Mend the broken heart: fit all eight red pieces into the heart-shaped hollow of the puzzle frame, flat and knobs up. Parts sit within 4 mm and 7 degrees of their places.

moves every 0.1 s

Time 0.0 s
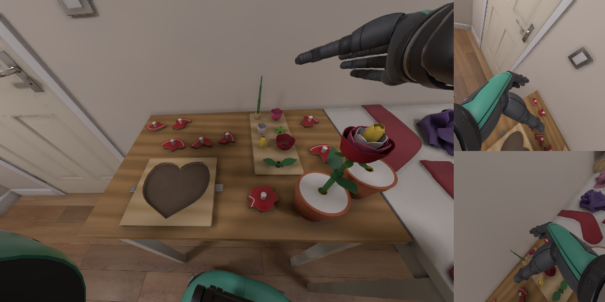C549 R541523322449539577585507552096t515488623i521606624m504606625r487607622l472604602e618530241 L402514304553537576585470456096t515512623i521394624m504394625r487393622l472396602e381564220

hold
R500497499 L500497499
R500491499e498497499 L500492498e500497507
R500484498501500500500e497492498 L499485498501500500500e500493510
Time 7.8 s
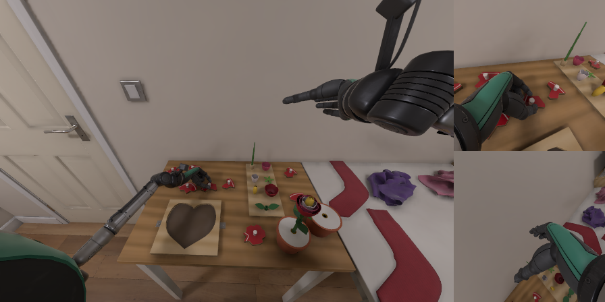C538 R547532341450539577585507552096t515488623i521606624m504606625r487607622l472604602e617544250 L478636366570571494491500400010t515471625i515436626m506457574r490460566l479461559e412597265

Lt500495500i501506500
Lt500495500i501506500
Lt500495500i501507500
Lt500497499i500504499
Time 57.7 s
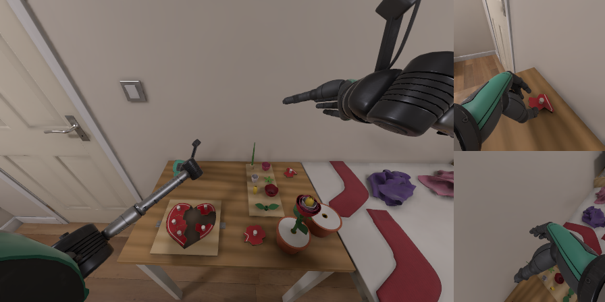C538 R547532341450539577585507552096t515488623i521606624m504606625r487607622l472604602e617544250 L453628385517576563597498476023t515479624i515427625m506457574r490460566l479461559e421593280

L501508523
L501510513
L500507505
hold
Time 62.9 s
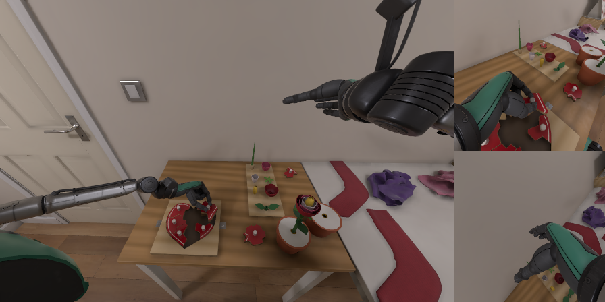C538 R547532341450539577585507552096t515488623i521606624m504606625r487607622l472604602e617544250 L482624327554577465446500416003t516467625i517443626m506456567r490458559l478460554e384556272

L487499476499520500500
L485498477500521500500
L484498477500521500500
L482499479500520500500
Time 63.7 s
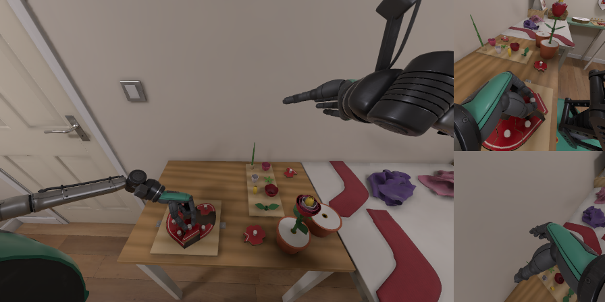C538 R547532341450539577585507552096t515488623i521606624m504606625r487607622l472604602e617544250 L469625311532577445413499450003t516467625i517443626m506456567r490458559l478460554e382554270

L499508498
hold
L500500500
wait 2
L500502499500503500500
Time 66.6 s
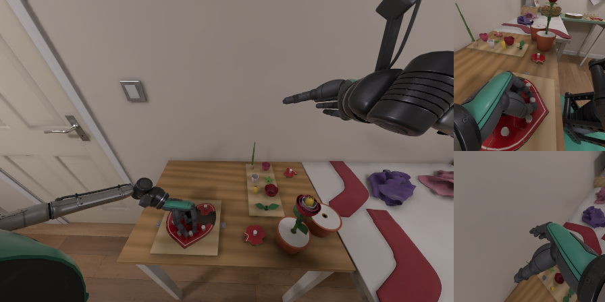C538 R547532341450539577585507552096t515488623i521606624m504606625r487607622l472604602e617544250 L468635311529578444410501455004t516468625i516442626m506456566r490458559l478460554e385562271

Lt500502499i500498499
Lt500502500i500497500
Lt500505500i499493500m500500501r500500501l500500501
Lt500505500i499492500m500501503r500500502l501501502
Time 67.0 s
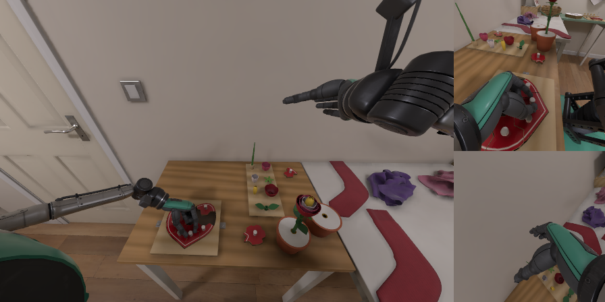C538 R547532341450539577585507552096t515488623i521606624m504606625r487607622l472604602e617544250 L468636311529578444410501455007t516470625i516440626m506456566r490458559l478460554e385562271

Lt499502500m500502504l501502503
Lt500498500i500500499m500501504r500500502l501501503
L500495500t500503500i500496500r500500502l500501502
L500487500t500506500i500493500m500500502r500500502l500500502
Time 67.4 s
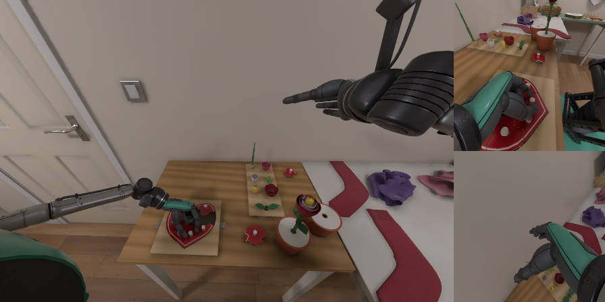C538 R547532341450539577585507552096t515488623i521606624m504606625r487607622l472604602e617544250 L468635311529578444410501455013t515473625i515433625m507458571r490459562l479461557e385561271

L503481500500497499500m500499502r500500502
L508481500500493499500i500497500r500500502
L513487500500488500500m500499502r500500502l500500501
L518494499500484500500
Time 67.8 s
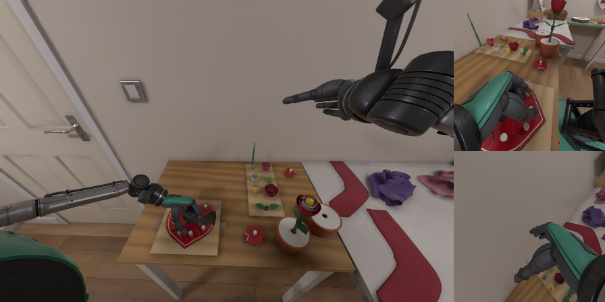C538 R547532341450539577585507552096t515488623i521606624m504606625r487607622l472604602e617544250 L471628311533578446414502449022t515479625i515427625m507457573r490459564l478461559e383556269

L520499498500481500500r500501501
L521500499500480500500r500501501
L520500499500481500500
L520500499500482500500
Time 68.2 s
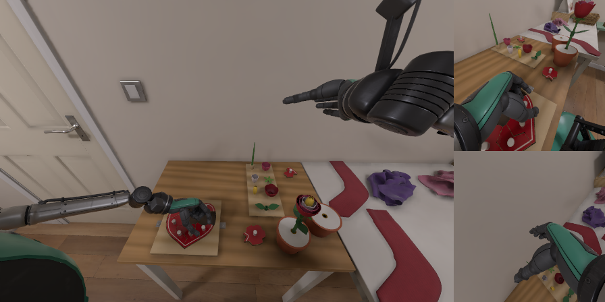C538 R547532341450539577585507552096t515488623i521606624m504606625r487607622l472604602e617544250 L481628311548578458433501426022t515479625i515427625m507457574r490460566l478461559e382554268

L518500499500484500500
L515499498500487499500
L513499498500489499500
L513500498500489500500
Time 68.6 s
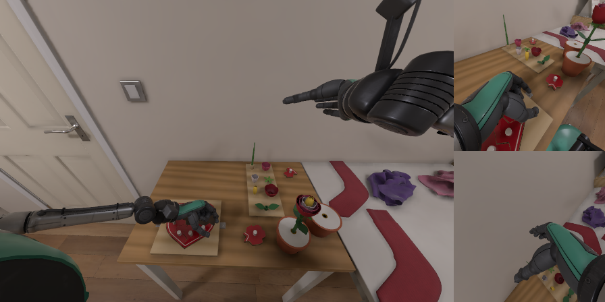C538 R547532341450539577585507552096t515488623i521606624m504606625r487607622l472604602e617544250 L488627311556577469450501414022t515479625i515427625m507457574r490460566l478461559e382554268

L515500498499488500500
L518500498499486500500e504530485
L520501499500483500500e508540479
L520501499501481500500
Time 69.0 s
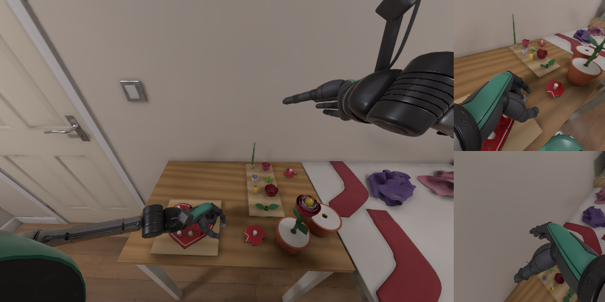C538 R547532341450539577585507552096t515488623i521606624m504606625r487607622l472604602e617544250 L496628310561577479468500405022t515479625i515427625m507457574r490460566l478461559e384566263

L522500499501480500500
L523500498500480500500
L523500498500481500500
L524500497500481501500
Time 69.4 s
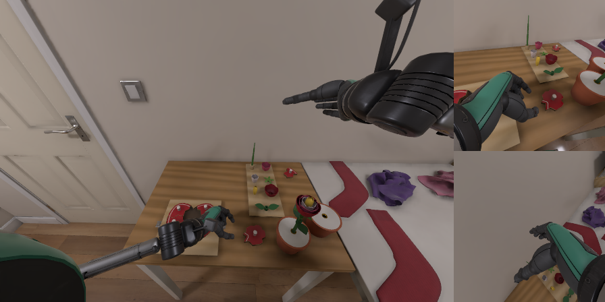C538 R547532341450539577585507552096t515488623i521606624m504606625r487607622l472604602e617544250 L504628311565576496493500400022t515479625i515427625m507457574r490460566l478461559e395587252

L524500497500481500500
L525500497500481500500e546536476
L524500497500481500500e548530479
L524499498501481500500e550525481
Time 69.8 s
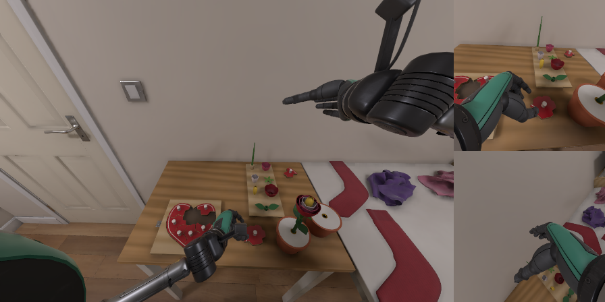C538 R547532341450539577585507552096t515488623i521606624m504606625r487607622l472604602e617544250 L515628311563576516526499403022t515479625i515427625m507457574r490460566l478461559e414603241

L523501498501482500500e548519483
L520503498500484500500
L515505498500488500500
L510508499500493500500
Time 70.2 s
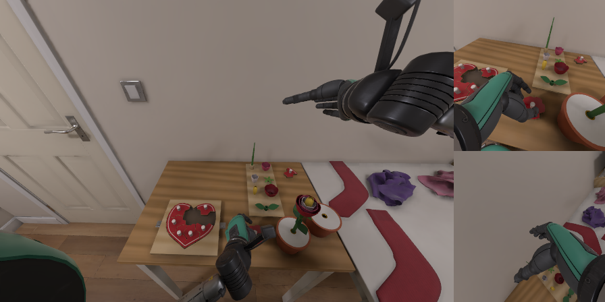C538 R547532341450539577585507552096t515488623i521606624m504606625r487607622l472604602e617544250 L522629311558576530548499412022t515479625i515427625m507457574r490460566l478461559e431609235

L505508499500497500500
hold
L500502500
hold
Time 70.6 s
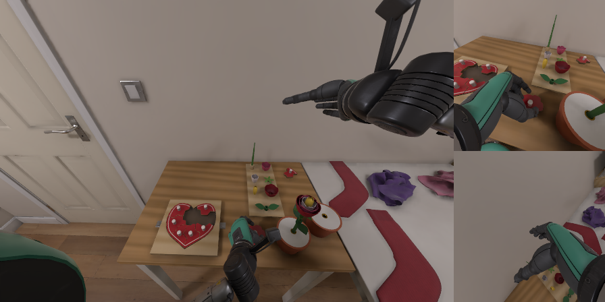C538 R547532341450539577585507552096t515488623i521606624m504606625r487607622l472604602e617544250 L524631310557576532550499413022t515479625i515427625m507457574r490460566l478461559e434609234

hold
L498501501500499500500t500494500i500505500
L496504503
L497508502500499500500t500494500i500505500
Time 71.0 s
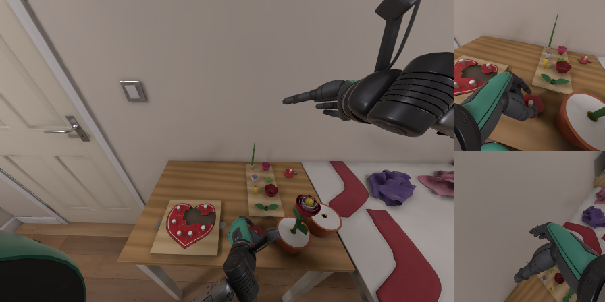C538 R547532341450539577585507552096t515488623i521606624m504606625r487607622l472604602e617544250 L523632311557576532551499414016t515475625i515431625m507457574r490460566l478461559e433609234

L499511500t500495500i500505500
L500510499t500495500i500505500
L500508500t500495500i500505500
Lt500495500i500505500
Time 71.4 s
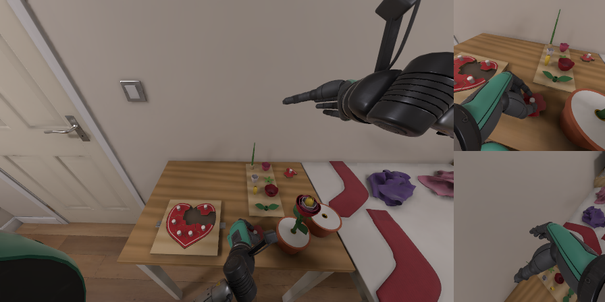C538 R547532341450539577585507552096t515488623i521606624m504606625r487607622l472604602e617544250 L523636311556576533551499414008t515469625i515436626m507457574r490460566l478461559e433609233

L500501500t500495500i501505500
Lt500495500i501506500
Lt500499500i500503500
Lt500495498i500505498m500500499r500500499
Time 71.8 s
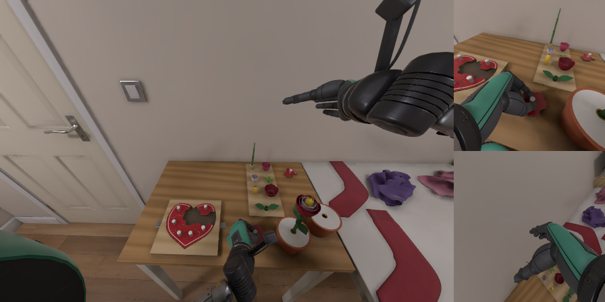C538 R547532341450539577585507552096t515488623i521606624m504606625r487607622l472604602e617544250 L523637311556576533551499414003t515466625i516440626m507457574r490460566l478461559e433609233

Lt500493497i500506497m500500497r500500497l501499498
Lt500491498i501507498l501499497
Lm500500497r500500497
Lm500500497r500500497l500500498
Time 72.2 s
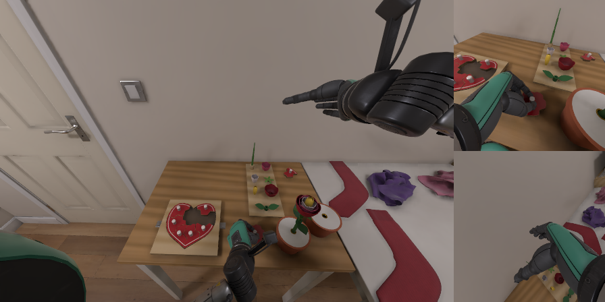C538 R547532341450539577585507552096t515488623i521606624m504606625r487607622l472604602e617544250 L523637311556576533551499414002t515465625i516440626m507456572r490460563l479460557e433609233

Lt501493498i501508498m500500497l500500498
L500499500
L500492500m500500497r500499498l500499498
L500484500
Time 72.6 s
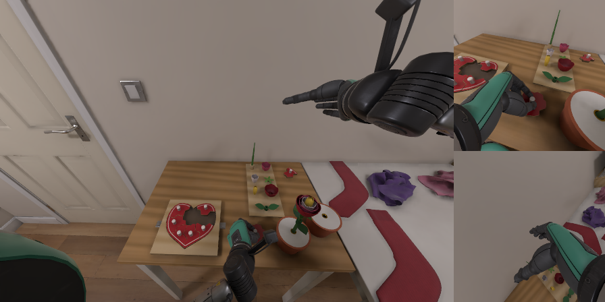C538 R547532341450539577585507552096t515488623i521606624m504606625r487607622l472604602e617544250 L523635311556576533551499414002t515465625i516441626m507456568r490459560l478460554e433609233

L498476501500502500500e496500506
L494473503500506500500
L487481506500511500500
L481490508500516500500
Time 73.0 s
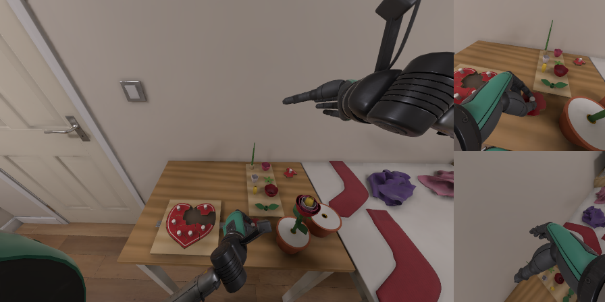C538 R547532341450539577585507552096t515488623i521606624m504606625r487607622l472604602e617544250 L519626312560576526541499409002t515465625i516441626m507456567r490459559l478459554e428608237

L478496508500518500500
L478498508500519500500
L478499509500519500500
L478499509500519500500e454468527
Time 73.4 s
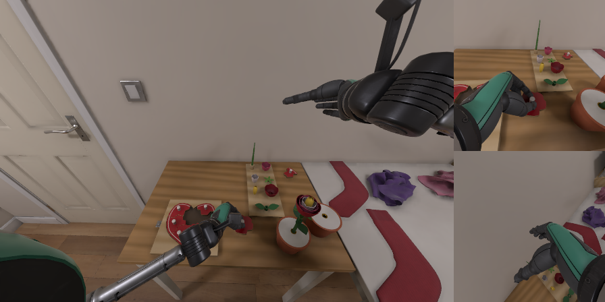C538 R547532341450539577585507552096t515488623i521606624m504606625r487607622l472604602e617544250 L510625315564576509513500401002t515465625i516441626m507456566r490459559l478459554e409600245

L478500509500518499500e456463528
L478500509500518499500
L478500508500519500500
L478499509500519500500
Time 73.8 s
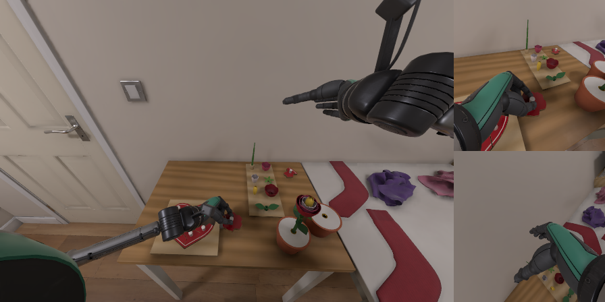C538 R547532341450539577585507552096t515488623i521606624m504606625r487607622l472604602e617544250 L502625318564576491485501401002t515465625i516441626m507456566r490459559l478459554e393583257

L478499509499519500500
L479499508499518500500
L480500508500516500500
L482500508500515500500
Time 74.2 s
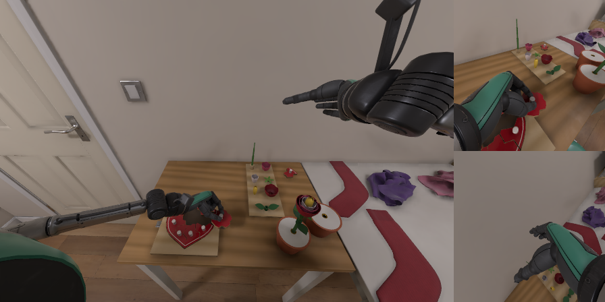C538 R547532341450539577585507552096t515488623i521606624m504606625r487607622l472604602e617544250 L493625320559577475460501408002t515465625i516441626m507456566r490459559l478459554e385565268

L483500508500515500500
L483500507499515500500e500495504
L483500506499516500500e501504500
L483499505500518500500
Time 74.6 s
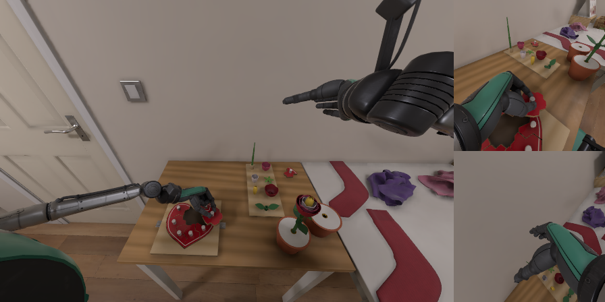C538 R547532341450539577585507552096t515488623i521606624m504606625r487607622l472604602e617544250 L485625323552577462441500420002t515465625i516441626m507456566r490459559l478459554e385560271

L482498506500519499500
L482499506500520499500
L482499507500520500500
L481499507500519500500
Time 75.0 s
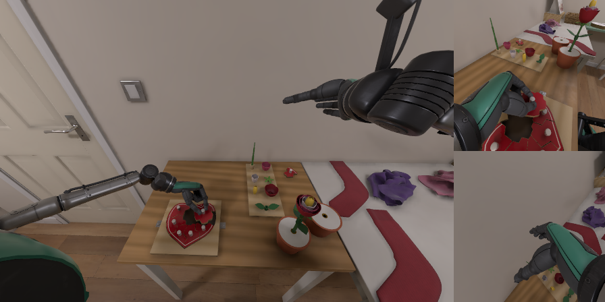C538 R547532341450539577585507552096t515488623i521606624m504606625r487607622l472604602e617544250 L478625325541577451422501437002t515465625i516441626m507456566r490459559l478459554e388565273

L481499507500519500500
L481500506500519500500
L482501506500518501500
L484506505499516501500
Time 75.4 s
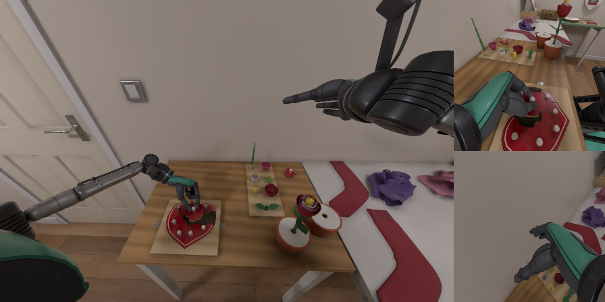C538 R547532341450539577585507552096t515488623i521606624m504606625r487607622l472604602e617544250 L468625328524577441407501463002t515465625i516441626m507456566r490459559l478459554e393569278

L488512504499513500500
L493515502500508500500
L497514500
L499507500500501501500
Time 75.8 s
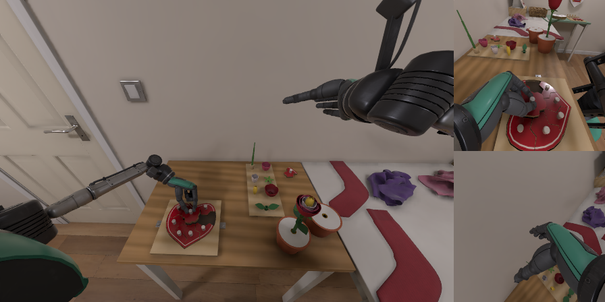C538 R547532341450539577585507552096t515488623i521606624m504606625r487607622l472604602e617544250 L465631329518577439404501472002t515465625i516441626m507456566r490459559l478459554e398573282

L500502500
hold
hold
L500501500501500500500
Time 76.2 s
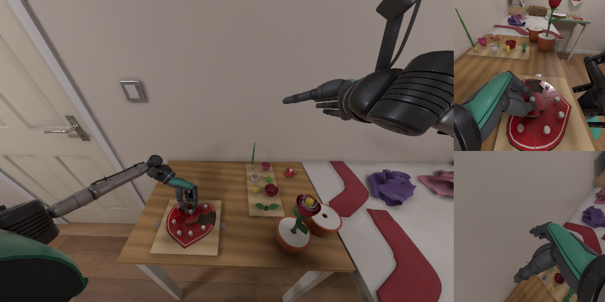C538 R547532341450539577585507552096t515488623i521606624m504606625r487607622l472604602e617544250 L465631329518577438404500473002t515465625i516441626m507456566r490459559l478459554e399574282

L500502500501500499500
L501504500
L501505500
L500504500
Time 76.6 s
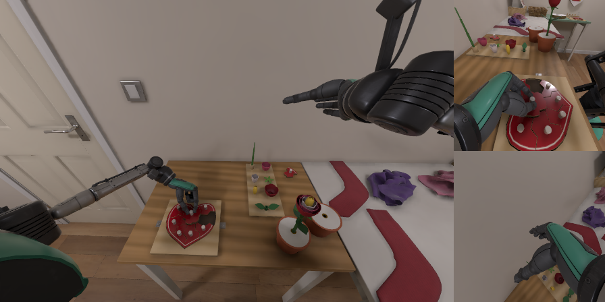C538 R547532341450539577585507552096t515488623i521606624m504606625r487607622l472604602e617544250 L466633329518577439404501473002t515465625i516441626m507456566r490459559l478459554e399574282

L500503500
hold
hold
hold
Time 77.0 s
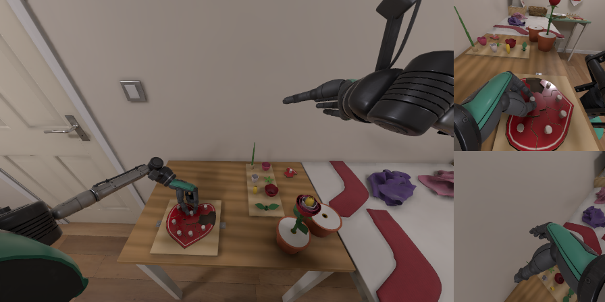C538 R547532341450539577585507552096t515488623i521606624m504606625r487607622l472604602e617544250 L466634329518577439404501473002t515465625i516441626m507456566r490459559l478459554e400575282

L499501500499500500500
L499503500499501500500
L500503500499501500500
L500503500
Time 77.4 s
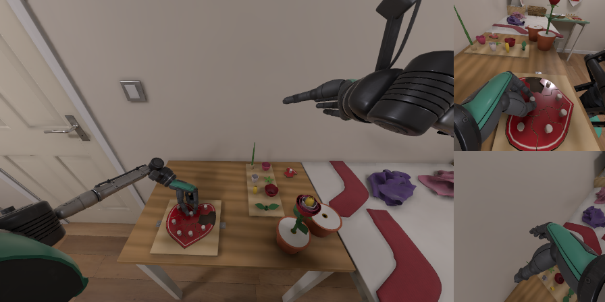C538 R547532341450539577585507552096t515488623i521606624m504606625r487607622l472604602e617544250 L465635329518576438404501474002t515465625i516441626m507456566r490459559l478459554e401575282

hold
hold
hold
L500500500t501496499i501504499
L500501500t501500500i500501500
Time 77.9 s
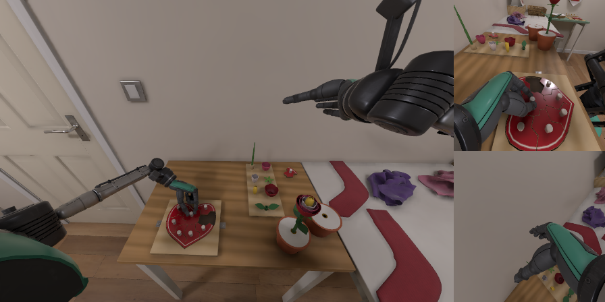C538 R547532341450539577585507552096t515488623i521606624m504606625r487607622l472604602e617544250 L465635329518576438404501473002t516466625i516440626m507456566r490459559l478459554e401576283

Lt500501500i500499500
Lt499502500i499498500
Lt499502500i499498500
Lt500503500i500497500
Lt500507499i500493499m500500502r500500502l500500502
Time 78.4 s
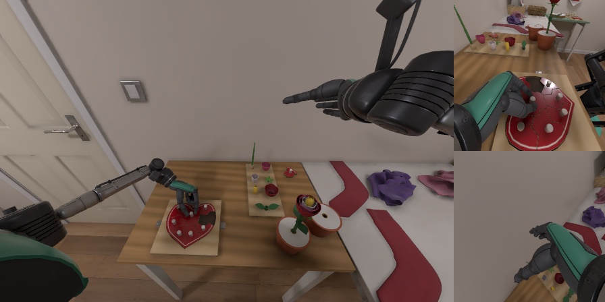C538 R547532341450539577585507552096t515488623i521606624m504606625r487607622l472604602e617544250 L465636329518576438404501473007t515469625i515437626m507456567r490459559l478459554e401576282

Lt500505499i500495499m500499504r500501505l501502503
hold
Lm499499503r500501504l501501503
L500495500t500505500i500495500m499500502
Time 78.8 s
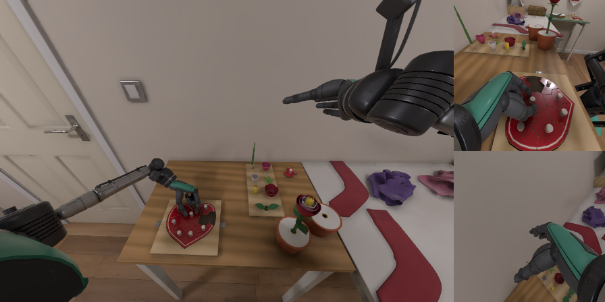C538 R547532341450539577585507552096t515488623i521606624m504606625r487607622l472604602e617544250 L465636329518576438404501473015t515473624i515433625m506455571r490460565l479461558e401576282

L500487500t500506500i500494500m500500502r500500502
L498481503500497500500m500500502l500500501
L496479506501493500500l500500501
L493480509501489500500m500501501
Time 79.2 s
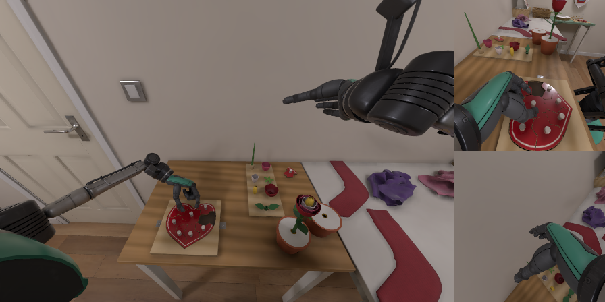C538 R547532341450539577585507552096t515488623i521606624m504606625r487607622l472604602e617544250 L464628331522577440406501467023t515479624i515427625m506455573r490460566l479461559e398573281

L490481513502485500500m500501501e483483491
L488483515502483501500
L488482516502482501500m500500501
L489483515502482501500
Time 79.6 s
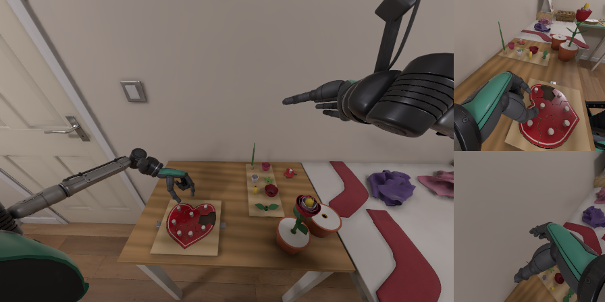C538 R547532341450539577585507552096t515488623i521606624m504606625r487607622l472604602e617544250 L460621338535579449417501445023t515479624i515427625m506456574r490460566l479461559e391566277

L489483515502483502500
L489483515502483502500
L489482515502482501500
L489483514502482501500
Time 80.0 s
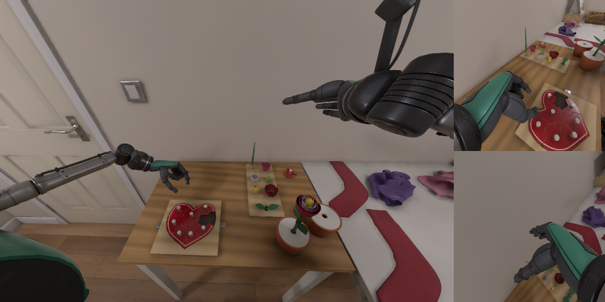C538 R547532341450539577585507552096t515488623i521606624m504606625r487607622l472604602e617544250 L456613345545581462434501425023t515479624i515427625m506456574r490460566l479461559e385557272

L489483515501483502500
L490484514501484502500
L491486512501486501500
L494489509501489501500
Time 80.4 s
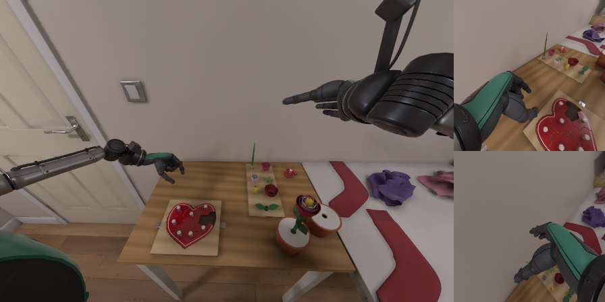C538 R547532341450539577585507552096t515488623i521606624m504606625r487607622l472604602e617544250 L452607351551582473452501412023t515479624i515427625m506456574r490460566l479461559e381549269

L496492506501492501500
L497496503500495501500
L499498501
L500499500500500500500
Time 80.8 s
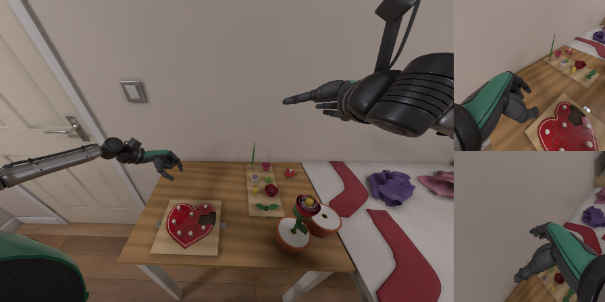C538 R547532341450539577585507552096t515488623i521606624m504606625r487607622l472604602e617544250 L451605352551583477458500409023t515479624i515427625m506456574r490460566l479461559e380546268

L500500500
hold
hold
hold
Le500505499
